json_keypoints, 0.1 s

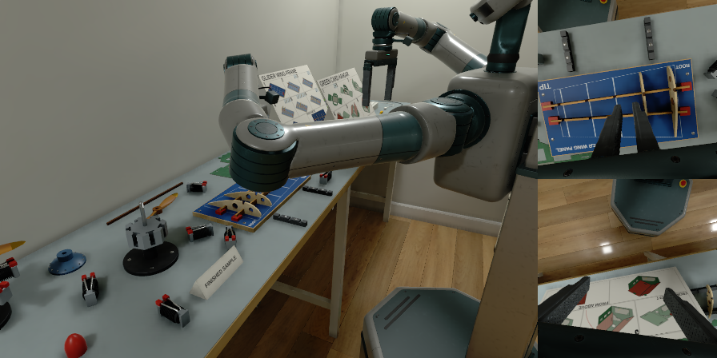R 442 -100 188, 0 0 -100, 0 100 0, 128. L 426 475 83, -10 -4 -99, -34 94 0, 18. Base. Camera -238 1002 433, 69 -60 -40, -66 -75 -2
{"right": {"points": [442.6, -99.6, 308.5, 442.2, -173.9, 188.7, 442.3, -25.9, 188.3]}, "left": {"points": [438.1, 479.8, 202.6, 419.0, 492.8, 83.3, 432.2, 456.7, 83.4]}, "base": [0.0, 0.0, 0.000]}

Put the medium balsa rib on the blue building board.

{"right": {"points": [443.2, -99.7, 308.6, 442.9, -174.0, 188.8, 442.9, -26.0, 188.5]}, "left": {"points": [473.7, 435.9, 214.2, 431.2, 440.6, 100.4, 444.4, 404.5, 100.5]}}
